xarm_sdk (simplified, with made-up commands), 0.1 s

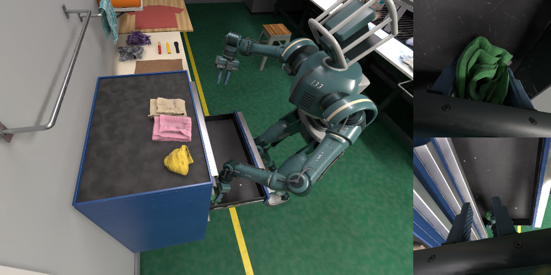R 435 -221 962, 24 25 -94, -97 1 -25, 30. L 541 234 596, 34 19 -92, -1 98 20, 58. Base. Camera 712 651 1639, -15 -60 -79, -98 19 4
right.set_servo_cartesian([435.3, -220.7, 961.5, -165.1, 14.2, -86.9])
right.set_gripper_position(232)
left.set_servo_cartesian([541.1, 234.3, 595.8, 167.6, 19.5, 176.6])
left.set_gripper_position(447)
base.move(0.0, 0.0, 0.0)

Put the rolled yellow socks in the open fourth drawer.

right.set_servo_cartesian([435.3, -220.8, 961.5, -165.1, 14.2, -86.9])
left.set_servo_cartesian([541.1, 230.6, 595.9, 169.2, 19.6, 177.1])
left.set_gripper_position(509)
